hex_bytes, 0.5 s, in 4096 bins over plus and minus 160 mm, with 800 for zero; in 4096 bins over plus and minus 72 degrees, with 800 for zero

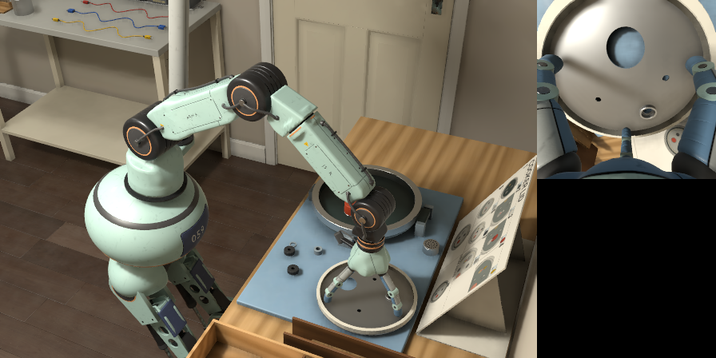R 189 1167 1119, 0 100 0, 97 0 23, 142, tips 0 -93 139, 78 45 141, -78 45 140. Base. Camera 2045, -2 60 80, 100 3 0

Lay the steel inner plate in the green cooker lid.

8008008528008008000008007307548E387A74A72588274B800800800
